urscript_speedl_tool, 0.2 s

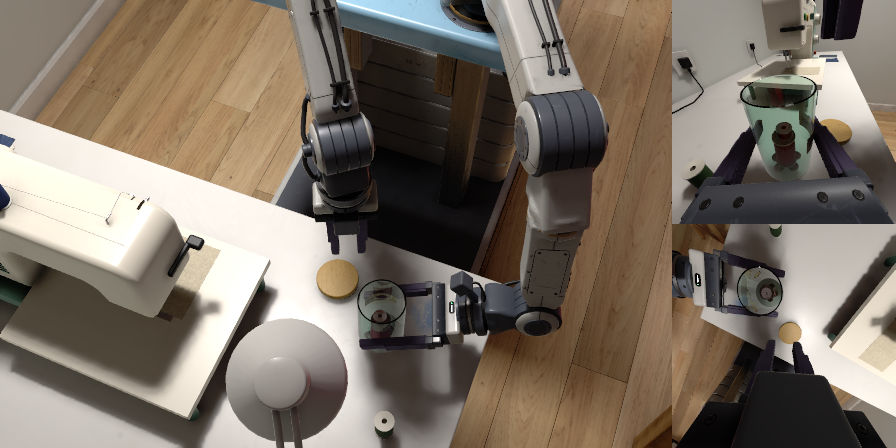R -22 954 522, 1 100 -1, -100 0 -4, 25. L 6 1060 454, -96 26 6, 6 0 100, 68. Camera 1150, -4 86 50, 100 4 0

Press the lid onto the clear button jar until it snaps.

speedl(in_tool([-0.082, 0.040, 0.207, -0.04, 0.01, -0.14]), a=5) # right
rq_move(175) # right
speedl(in_tool([0.000, 0.000, 0.000, 0.00, 0.00, 0.00]), a=5) # left
rq_move(96) # left
